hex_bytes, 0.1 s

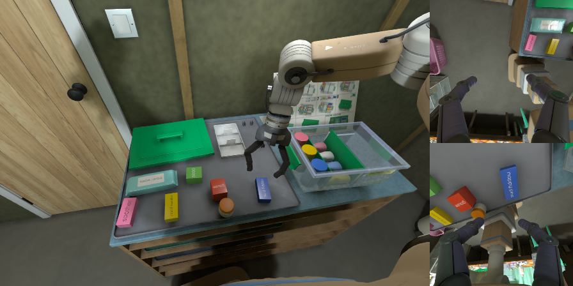R 147 444 313, -11 94 -33, 96 1 -29, 62, tips 0 -40 146, 0 39 147. L -440 215 143, 0 100 0, 95 0 31, 91, tips 0 54 146, 0 -53 147. Base. Head -18 46. Camera 600, 0 72 69, 100 0 0

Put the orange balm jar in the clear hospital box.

7556FB87E82B78072280480080080080080080080080080080080080045C800800800800800800800800800800800
